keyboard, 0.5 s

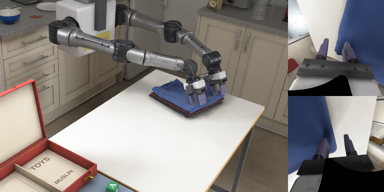R 337 890 1539, 33 88 -34, 61 -47 -63, 43. L 458 892 1656, 33 88 -34, -61 47 64, 41. Base. Camera 969, 4 50 87, 100 -8 0

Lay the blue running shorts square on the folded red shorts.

R> d8 r12 s8 k2 l3 x1 L> d7 r12 s7 k3 l2 z4
